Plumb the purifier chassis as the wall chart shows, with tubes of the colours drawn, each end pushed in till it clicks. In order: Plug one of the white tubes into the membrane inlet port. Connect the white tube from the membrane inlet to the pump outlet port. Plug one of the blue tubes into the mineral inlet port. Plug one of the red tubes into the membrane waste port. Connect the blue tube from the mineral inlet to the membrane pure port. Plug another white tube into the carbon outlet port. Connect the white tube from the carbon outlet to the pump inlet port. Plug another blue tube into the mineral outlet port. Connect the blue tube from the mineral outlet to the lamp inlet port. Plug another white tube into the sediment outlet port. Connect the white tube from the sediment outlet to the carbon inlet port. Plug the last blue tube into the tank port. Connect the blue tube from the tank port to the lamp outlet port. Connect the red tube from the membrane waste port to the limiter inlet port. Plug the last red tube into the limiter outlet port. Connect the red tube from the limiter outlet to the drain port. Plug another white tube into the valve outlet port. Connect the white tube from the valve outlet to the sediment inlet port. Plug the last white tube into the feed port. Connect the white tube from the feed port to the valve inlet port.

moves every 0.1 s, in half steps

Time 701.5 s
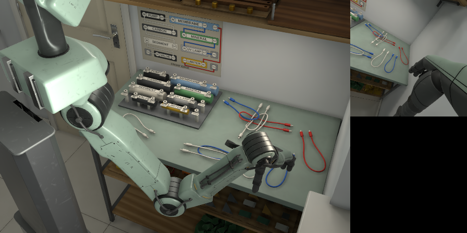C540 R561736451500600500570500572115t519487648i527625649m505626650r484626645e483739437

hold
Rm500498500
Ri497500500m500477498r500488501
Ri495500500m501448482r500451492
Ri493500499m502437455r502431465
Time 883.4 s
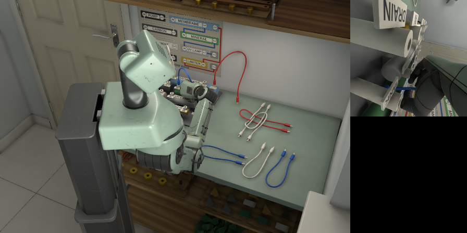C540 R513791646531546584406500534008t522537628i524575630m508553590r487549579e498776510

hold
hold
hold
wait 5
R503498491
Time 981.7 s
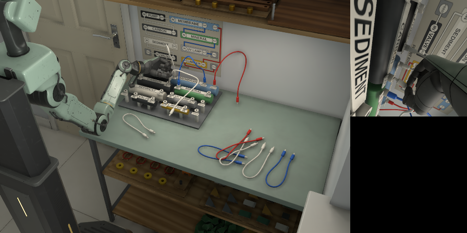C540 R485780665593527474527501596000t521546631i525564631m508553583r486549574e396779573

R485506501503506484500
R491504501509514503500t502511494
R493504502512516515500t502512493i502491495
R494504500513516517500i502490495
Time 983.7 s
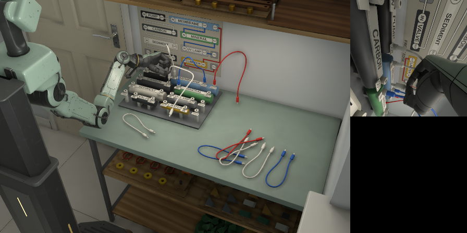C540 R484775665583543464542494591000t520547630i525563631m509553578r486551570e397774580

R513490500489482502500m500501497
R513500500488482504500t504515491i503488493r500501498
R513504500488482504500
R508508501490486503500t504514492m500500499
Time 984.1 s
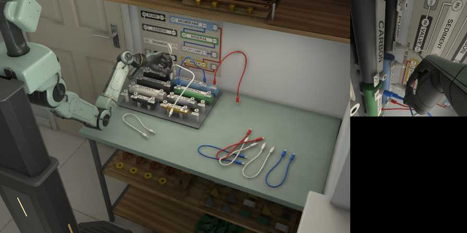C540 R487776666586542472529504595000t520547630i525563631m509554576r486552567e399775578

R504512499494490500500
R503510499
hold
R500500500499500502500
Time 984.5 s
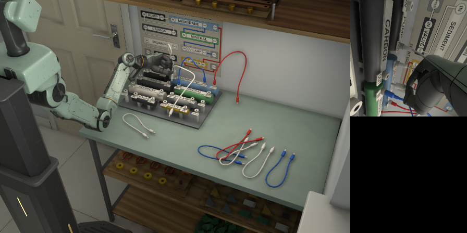C540 R487777665587542474526506596000t520547630i525563631m509554576r486552567e400776577

hold
hold
hold
R500498500502504501500
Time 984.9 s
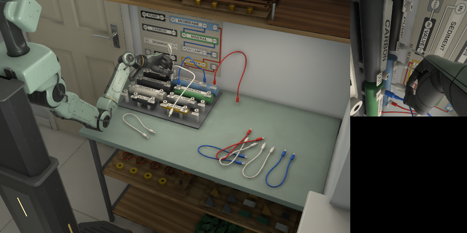C540 R487777665587542473527506596000t520547630i525563631m509554576r486552567e400776577

R500496500504510501500
R500494500507516504500
R501494498509520505500
R501494496511524506500t504515491
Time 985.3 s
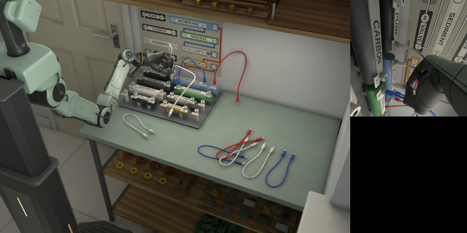C540 R487776665581547465539502592000t520547630i525563631m509554576r486552567e400773580

R499496496511528506500
R501496498513530506500
R501500498513530506500
R499504497513530506500t504518489i503485490
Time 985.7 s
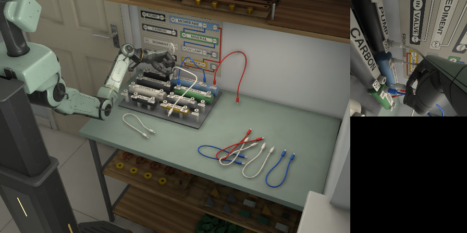C540 R487776663569554453559496581000t520547630i525563631m509554576r486552567e401768587

R499506497511528506500t505520488i504483489
R501506498508522507500t505522486i504481487
R501504498509518505500t506524484i505480486
R501504498507514504500
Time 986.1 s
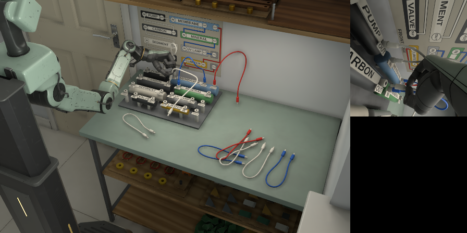C540 R486778663559561446571493570000t520547630i525562631m509554576r486552567e403763592

R501504498503510503500t505521487i504484489m500500499r500501499
Rt505517490i503487492m500501498r500501498
Rt504515491i502489493m500500499r500500499
hold
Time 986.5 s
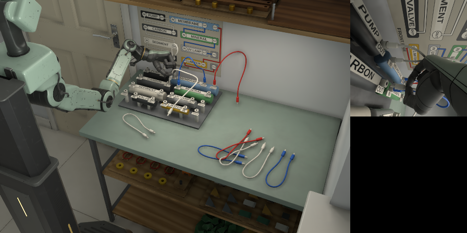C540 R486778662556562445573493567000t521546631i527563631m509555574r486552566e403761593

Rm500500501r500499501
hold
hold
hold
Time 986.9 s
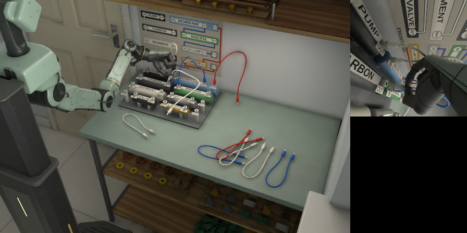C540 R486778662556562445573493567000t522546631i529562631m509555575r486552567e403761593

hold
hold
hold
R504500499508498496500
R507502498516496495500
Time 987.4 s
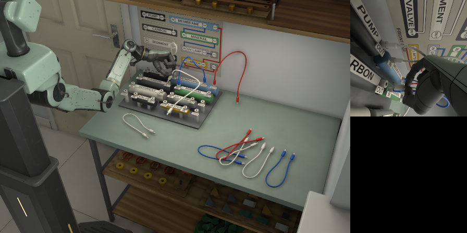C540 R487778663558562447573490568000t522546631i529562631m509555575r486552567e403762592

R507502498516496497500
R506502500510498497500
R503506499505500498500
R500512500
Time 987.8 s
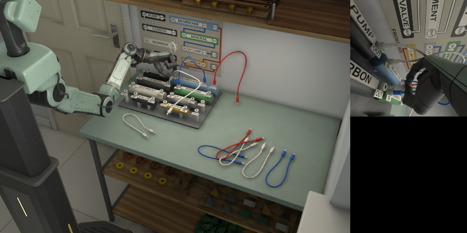C540 R488779663560565454571483568000t522546631i529562631m509555575r486552567e403765589

R500510500
R500506500
R500508500
R497510501501498498500
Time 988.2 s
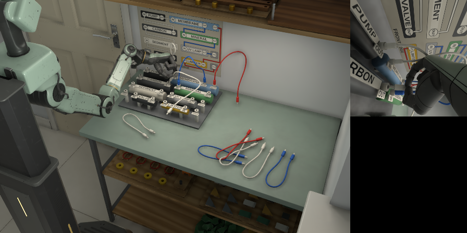C540 R488781663560565454571482568000t522546631i529563631m509555575r486552567e403766589

R491510501503488492500t503517489i499487491m500499501
R487506500505480485500t504520488i500484490
R484506499509476480500t504522487i501482488
R485504501510474478500t505524485i503480486
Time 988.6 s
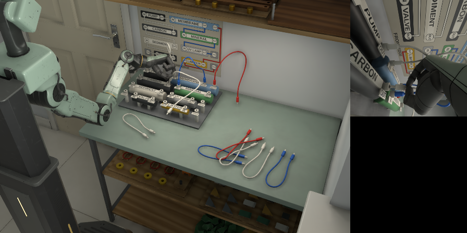C540 R486781663571561465560473575000t519546631i525564632m509554576r486552567e399774581

R487502500508474477500t507526482i505477482
R488498498507476479500t507527481i505476481
R487498500505486487500
R486498504
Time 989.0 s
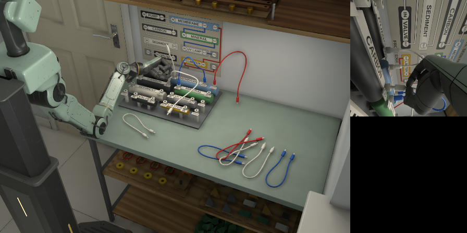C540 R484780664583552480543462582000t519547630i525564632m509554576r486552567e395781571

R487500506t507526483i505478483
R488502504t506522486i504481486m500501499
R492504504t506524484i504479484
Rt507526482i505477482
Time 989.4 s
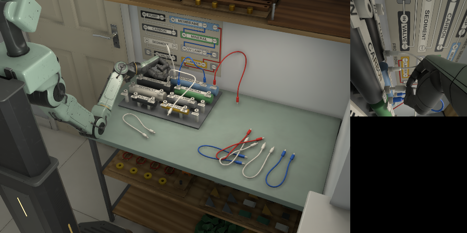C540 R482780665584551480543461582000t519547630i525564632m509555575r486552567e394781571

R497504501t507527481i505476481
hold
Rm500499501
hold
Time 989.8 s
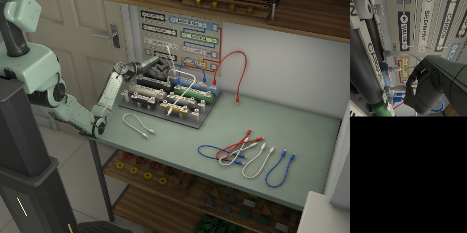C540 R481780665584551480543461582000t519547630i525564632m509554575r486552567e394781571

hold
R500504500
R500502500
R501502498
R501502496
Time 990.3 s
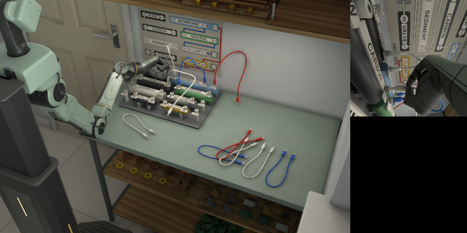C540 R482780665584551480543461582000t519547630i525564632m509554576r486552567e394781571

R503502497
R505502498
R503502499t507525483i505478483
R497504501t506522486i504481486m500501499
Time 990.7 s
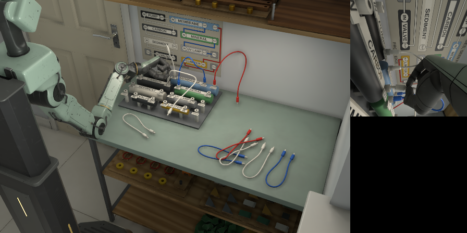C540 R482780664583551480543462582000t519547630i525564632m509554576r486552567e394781570

Rt506520487i504482487
R497506501t506523485i504480485
Rt507525483i505478483
Rt507527481i505476481
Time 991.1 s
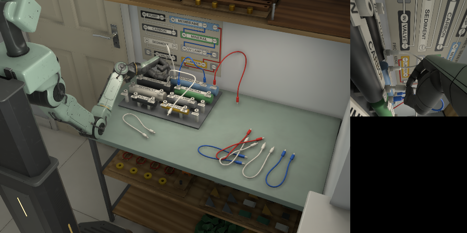C540 R482780664584551480543461582000t519547630i525564632m509555575r486552567e394781570

hold
Rm500499501
hold
R502506501
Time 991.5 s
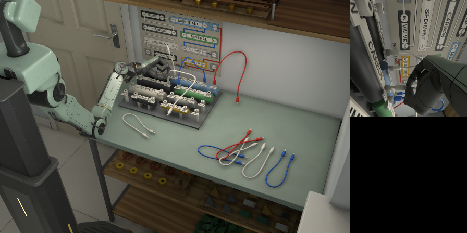C540 R482780664584551480543461582000t519547630i525564632m509554576r486552567e394781570

R503502499
R507502498
R510502497
R510502497
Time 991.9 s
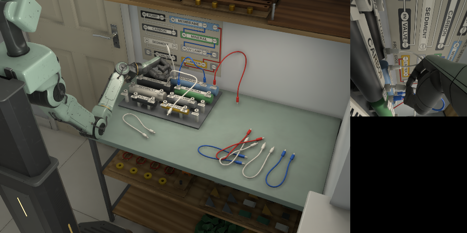C540 R483780664583551480543462582000t520547630i525564632m509554576r486552567e394781570

R507502498t507526482i505477482
Rt506522486i504480486m500501499r500501499
R497502501t505518489i503484489m500501498r500501498
R496504501t505515492i503487492r500501499
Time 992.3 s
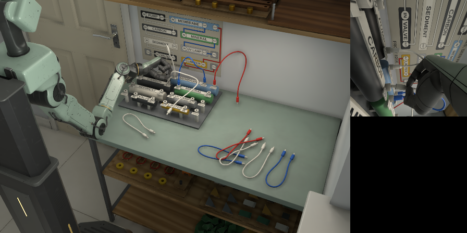C540 R484781664583551480543462582000t519547631i525564632m509555574r486552566e395781570

R496504501
Rt505517490i503485490m500500501r500500501
Rt506519488i504483488
Rt506522486i504481486r500499501
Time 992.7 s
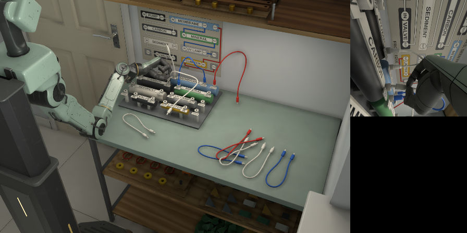C540 R483781663583551480543461582000t519547630i525564632m509555575r486552566e394781570

Rt507524484i505479484
Rt507527481i505476481
R499496502
R502486501
R506478502499502502500t507526482i505477482
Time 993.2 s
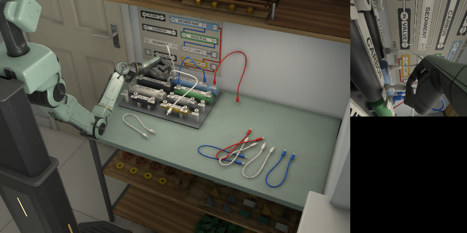C540 R483779664583551480543462582000t519547630i525564632m509555575r486552567e395781570

R510476501498506506500t506522486i504480486r500501499
R511480499496512511500t505518489i503484489m500500499
R510486501495518515500
R509494503492520516500t506520487i504482487m500499500r500500501
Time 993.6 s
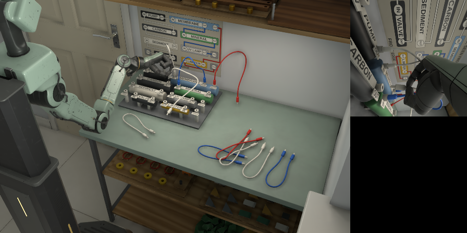C540 R485776663577557472553467578000t519547631i525564632m509555574r486553566e397776577

R508496503492522518500t506523485i504480485
R508498501492520516500t507525484i505478484
R506500500493518514500t507527482i505476482
R504506499494514511500t507527481m500500501
